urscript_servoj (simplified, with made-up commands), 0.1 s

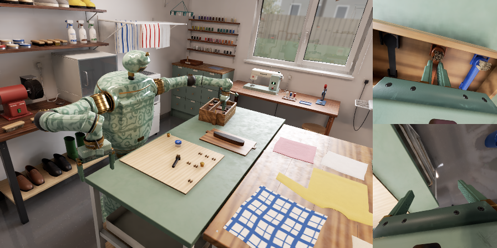R joints 128 81 -105 91 -131 128 -24, 432 -527 174, 1 0 -100, -21 -98 0, 110. L joints 110 81 -104 55 128 -107 15, 401 699 77, 0 0 -100, 14 -99 0, 13. Torso joints 288. Base. Camera 1113 -988 757, -48 77 -42, 83 56 7
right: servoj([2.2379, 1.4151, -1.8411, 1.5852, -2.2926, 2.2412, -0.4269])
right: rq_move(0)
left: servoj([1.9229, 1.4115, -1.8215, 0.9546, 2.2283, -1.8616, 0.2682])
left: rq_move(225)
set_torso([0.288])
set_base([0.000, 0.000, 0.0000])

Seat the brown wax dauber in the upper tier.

right: servoj([2.2383, 1.4146, -1.8409, 1.5857, -2.2931, 2.2422, -0.4265])
left: servoj([1.9202, 1.4128, -1.8225, 0.9553, 2.2280, -1.8573, 0.2657])
left: rq_move(238)
set_base([0.000, 0.000, 0.0004])
